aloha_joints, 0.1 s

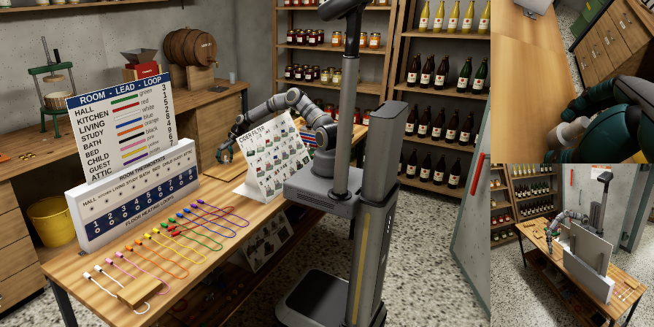R joints 30 62 38 73 5 39 -65, 593 47 28, -10 9 -99, 64 77 0, 33, tips 13 17 105, 20 62 106, 6 62 106. Torso joints 595. Base. Camera -508 1311 823, 55 -71 -44, -80 -60 -4
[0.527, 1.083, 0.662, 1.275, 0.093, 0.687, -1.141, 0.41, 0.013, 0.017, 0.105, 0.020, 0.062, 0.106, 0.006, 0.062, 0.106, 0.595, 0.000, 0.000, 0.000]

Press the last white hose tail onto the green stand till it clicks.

[0.527, 1.082, 0.662, 1.275, 0.093, 0.688, -1.141, 0.24, 0.013, 0.025, 0.104, 0.020, 0.055, 0.105, 0.006, 0.056, 0.105, 0.595, 0.000, 0.000, 0.000]
